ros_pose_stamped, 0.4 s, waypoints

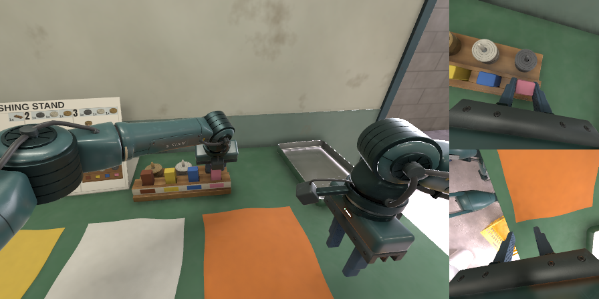R 302 -228 133, 0 -1 -100, 100 0 0, 40. L 635 -33 88, 49 1 -87, 2 -100 0, 32. Base. Head -6 31. Camera 119 -9 467, 85 -9 -52, -10 -99 0
right_pose: {position: {x: 0.3016, y: -0.2281, z: 0.1328}, orientation: {x: 0.707, y: 0.707, z: -0.002, w: 0.004}}
right_gripper: {position: 0.0396}
left_pose: {position: {x: 0.6345, y: -0.0328, z: 0.0879}, orientation: {x: -0.967, y: -0.012, z: -0.255, w: 0.002}}
left_gripper: {position: 0.0317}
base: {forward: 0.0000, left: 0.0000, turn_left: 0.000}
head: {pan: -0.101, tilt: 0.549}

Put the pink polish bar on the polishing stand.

right_gripper: {position: 0.0406}
left_pose: {position: {x: 0.6347, y: -0.0328, z: 0.0803}, orientation: {x: -0.966, y: -0.015, z: -0.256, w: 0.007}}
left_gripper: {position: 0.0257}
base: {forward: 0.0002, left: 0.0003, turn_left: 0.000}
head: {pan: -0.100, tilt: 0.551}
